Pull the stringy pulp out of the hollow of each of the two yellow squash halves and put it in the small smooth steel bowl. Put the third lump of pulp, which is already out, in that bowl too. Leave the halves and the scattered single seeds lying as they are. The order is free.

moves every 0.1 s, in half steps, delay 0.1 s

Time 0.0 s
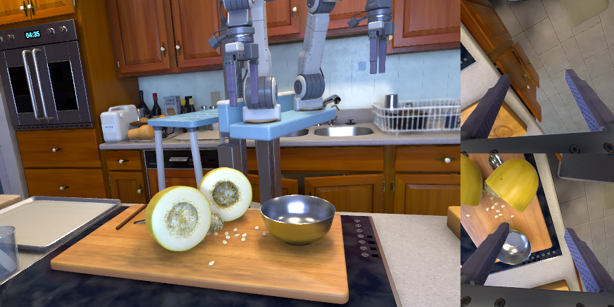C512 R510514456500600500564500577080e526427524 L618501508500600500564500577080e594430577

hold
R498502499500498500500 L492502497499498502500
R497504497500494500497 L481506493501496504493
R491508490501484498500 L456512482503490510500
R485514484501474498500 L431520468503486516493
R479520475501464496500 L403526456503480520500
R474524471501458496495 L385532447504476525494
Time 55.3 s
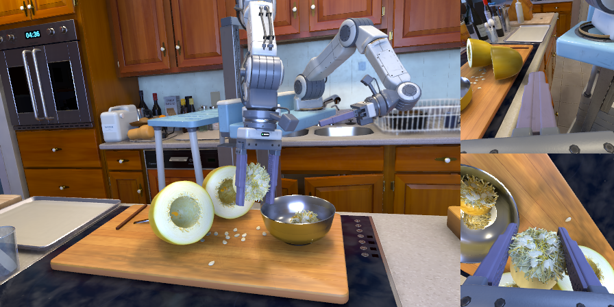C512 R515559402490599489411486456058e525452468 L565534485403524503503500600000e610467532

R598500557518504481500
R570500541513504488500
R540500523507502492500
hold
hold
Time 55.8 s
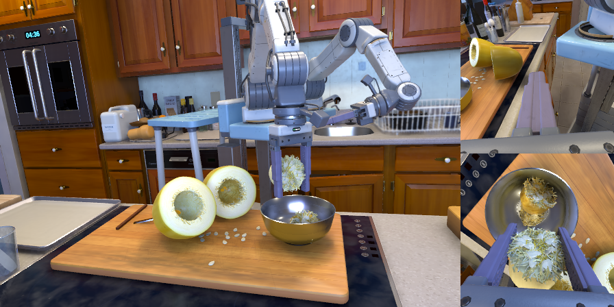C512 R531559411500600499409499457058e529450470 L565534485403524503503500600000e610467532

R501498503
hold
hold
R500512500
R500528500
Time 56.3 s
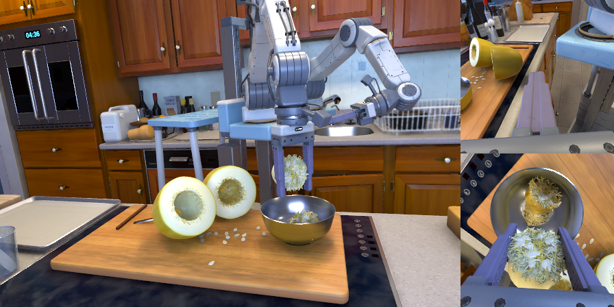C512 R532559412500600499410500457058e529450470 L565534485403524503503500600000e610467532

R500556500502500501500
R500576500
R500586500
R500584500
R500570500
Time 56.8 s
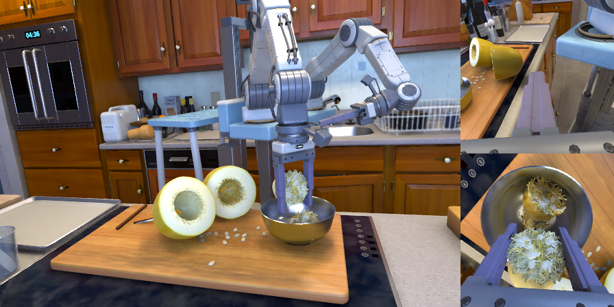C512 R532572411500600500410500457058e529458463 L565534485403524503503500600000e610467532

R500550500
R500530500
hold
hold
hold
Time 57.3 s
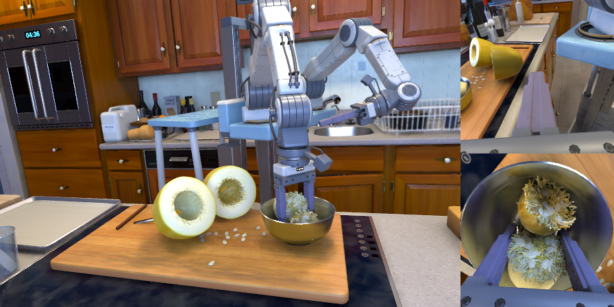C512 R532580411500600500410500457058e529461461 L565534485403524503503500600000e610467532

hold
R500500500500500500513
hold
hold
hold
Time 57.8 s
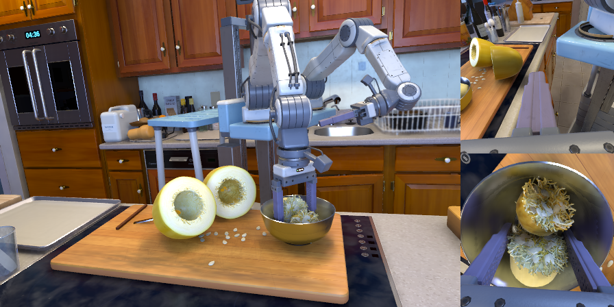C512 R532580411500600500410500457071e529462460 L565534485403524503503500600000e610467532

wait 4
R499486502 L500500500500500500540
R499468502 L500500500500500500540
R500444500 L500500500500500500540
R500426500 L500500500500500500540
R500414500 L500500500500500500540
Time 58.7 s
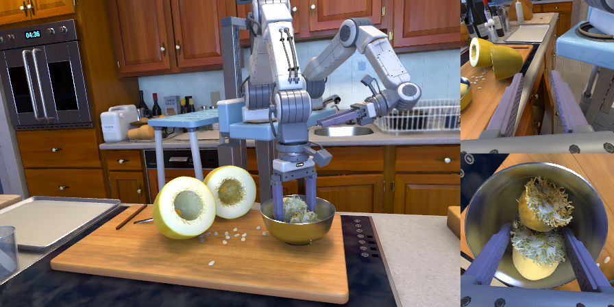C512 R531575411500600500410500457071e529457464 L565534485403524503503500600055e610467532

R499406502500500500497
R492400504
R483396505500500500489
R463390508
R440386512498500499487
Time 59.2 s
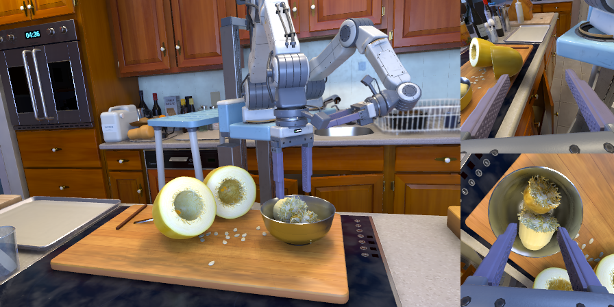C512 R530556412500600500410500457057e528448473 L565534485403524503503500600080e610467532

R411398521492498499500
R392418528485496499489
R376450536475492497500
R368478541467490496489
R363498543461488496500
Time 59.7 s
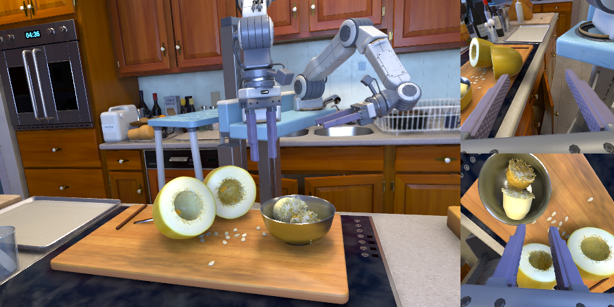C512 R511539416502600490411497455023e519438487 L565534485403524503503500600080e610467532

R362506545459488496493
R365512544463490497500
R371514544468492499500
R382520542478494501500
R398524539487496502500
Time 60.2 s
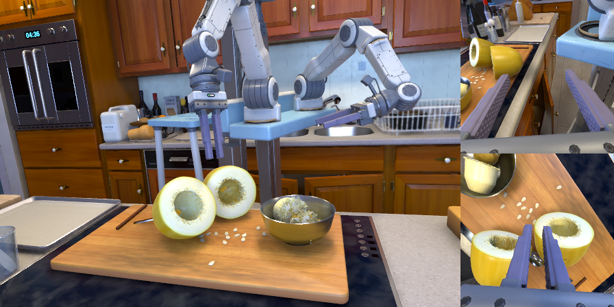C512 R485541425507594466414488451015e508435497 L565534485403524503503500600080e610467532

R420524532
R442520525
R465512515
hold
hold
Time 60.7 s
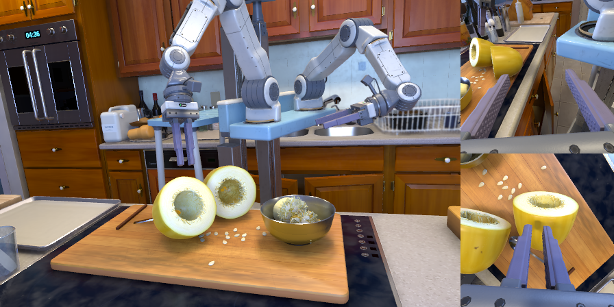C512 R472545430507592462414486451015e502437497 L565534485403524503503500600080e610467532

hold
hold
hold
R501508498
R501518498
R501528496
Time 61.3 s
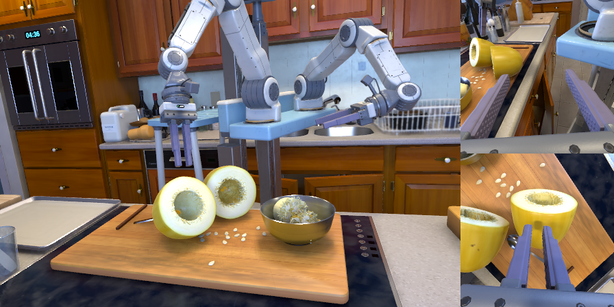C512 R471546430506592462414486451015e501437497 L565534485403524503503500600080e610467532

R502532494500498500500
R502530494
R502528494
hold
R501510498
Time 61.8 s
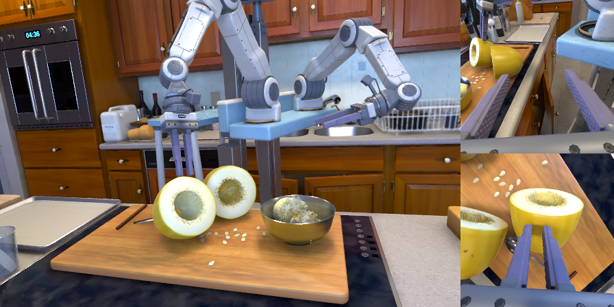C512 R472551429507592463415486450015e499440493 L565534485403524503503500600080e610467532

R500504500
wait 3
R500502500
R500506500
R496508492503500499500
R492510486505500498500
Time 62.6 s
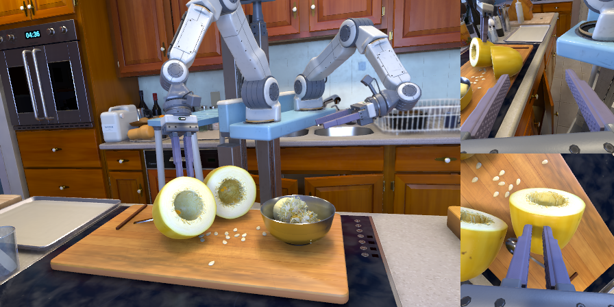C512 R472552429507592462415486450015e499440493 L565534485403524503503500600080e610467532

R489510479507500498500 L500500500
R489510477509502499500
R489510477509502499500
R489510477510502497500
R489510477510500497500
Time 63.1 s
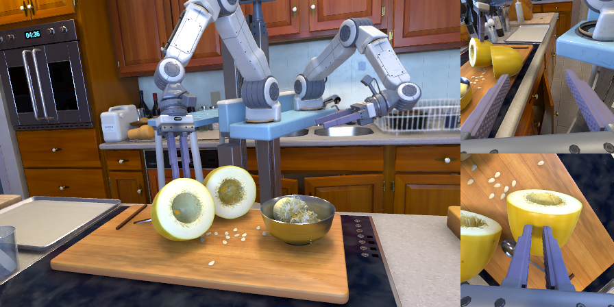C512 R469552425507594465414488450015e497442490 L565534485403524503503500600080e610467532

R489512477510500497500
R489512477510500497500
R491512478510500497500
R491512478510500497500
R492514480510500497500
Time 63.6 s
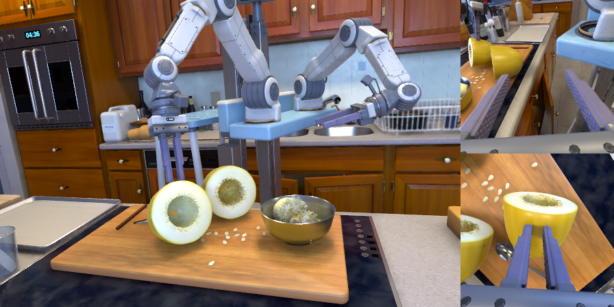C512 R467551420509595469414492450015e495446486 L565534485403524503503500600080e610467532

R495514485509500499500
hold
hold
hold
hold
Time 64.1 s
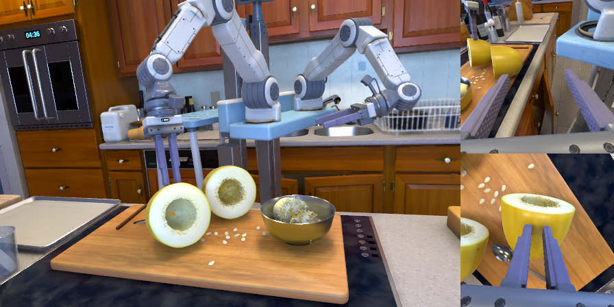C512 R466551418510596472414494449015e495448484 L565534485403524503503500600080e610467532

R501514503
R498512495504500499500
R493510489507500498500
R492510482509500499500
R489510479509500499500
R489510479509500499500
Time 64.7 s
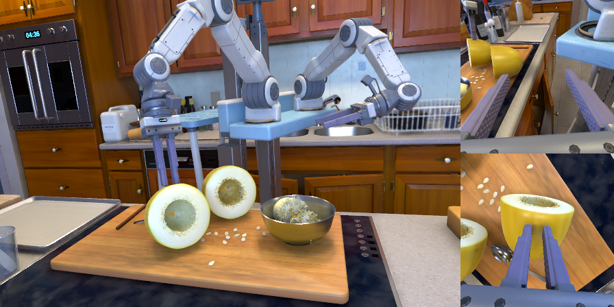C512 R465551416510596475414496449015e494450481 L565534485403524503503500600080e610467532

R489510479509500499500
R489510479509500499500
R490512479509500499500
R493510485
hold
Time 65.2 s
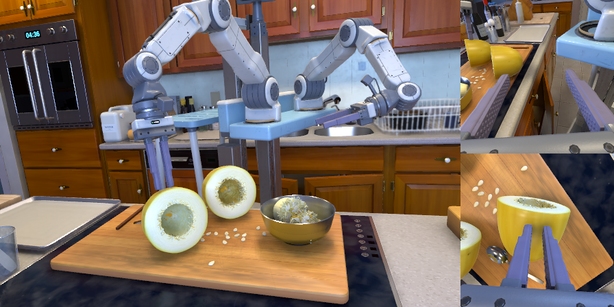C512 R462552411512597479414500449015e492455477 L565534485403524503503500600080e610467532

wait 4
R502506501
R502504501
R502502501
R500500500
R500498500
R500494500
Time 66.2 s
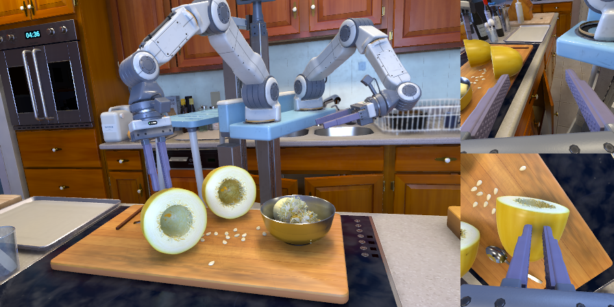C512 R462552410512597481414500449015e491455476 L565534485403524503503500600080e610467532

R500490500
hold
hold
hold
hold
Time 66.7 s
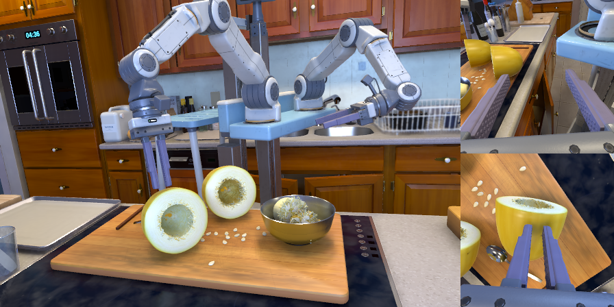C512 R462550410512597481414500449015e492455477 L565534485403524503503500600080e610467532

hold
hold
R500488500500500500503
R502474501500500500515
R511450504
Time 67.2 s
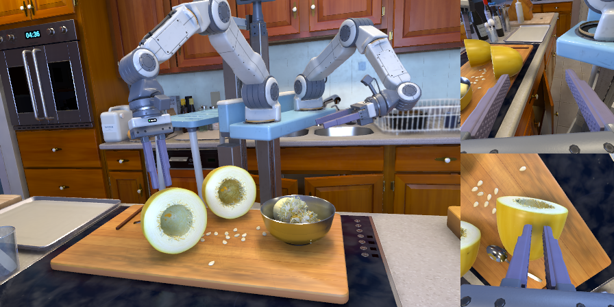C512 R462550410512597481414500449029e492454477 L565534485403524503503500600080e610467532

R526432510500500500516
R553422519499500502500
R579424529499502502517
R598426536
R607430539499502502513
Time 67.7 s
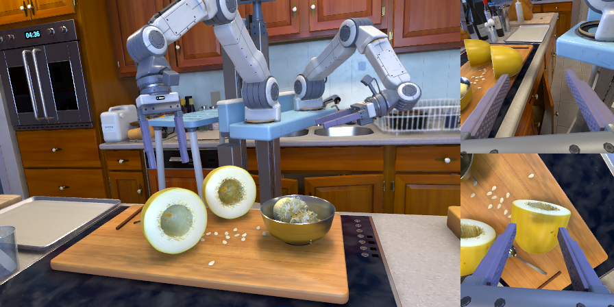C512 R471537413511597480414499449063e501444485 L565534485403524503503500600080e610467532

R605434539501500503500
R595442537501500503504
R575454528
R552468521
R532480512500500500500
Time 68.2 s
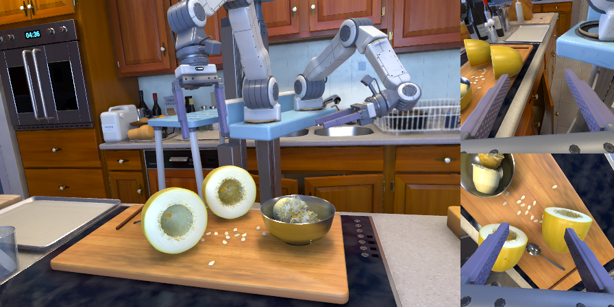C512 R489525420509598480414497450080e512435495 L565534485403524503503500600080e610467532

hold
hold
hold
hold
hold
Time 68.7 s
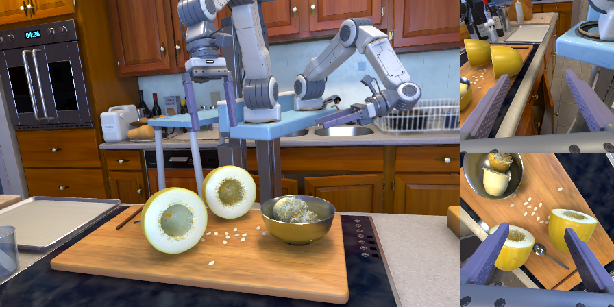C512 R492523421509598480414497450080e514434497 L565534485403524503503500600080e610467532

hold
hold
hold
hold
hold
